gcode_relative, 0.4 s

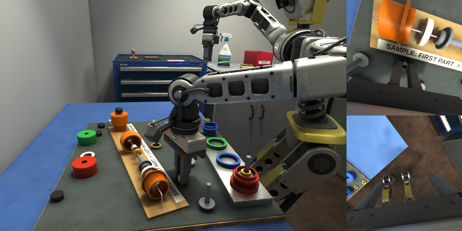R 391 -157 1045, 0 0 -100, 0 -100 0, 110. L 325 508 849, 0 0 -100, 71 -71 0, 15. Base. Camera 218 941 1170, 28 -89 -35, -95 -30 3

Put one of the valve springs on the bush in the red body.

T2 G91 G1 X-19.1 Y-1.2 Z60.8 A0.0 B0.0 C0.0 S9.7
